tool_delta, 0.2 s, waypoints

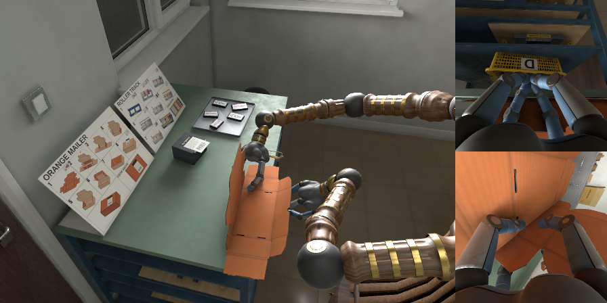R 52 924 823, -32 56 -76, -74 -65 -17, 42, tips 0 -30 178, 32 0 178, -1 32 179, -33 0 179. L 215 989 754, -65 74 15, 35 48 -80, 2, tips 0 10 179, 11 -2 179, -1 -12 180, -12 -1 180. Base. Camera 1783, -1 67 74, 100 2 0

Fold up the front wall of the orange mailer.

R498493506500500500513t500481506i501500500m502494498r500501500 L482481482499500500498t500496498i495501497m500506497r506499497
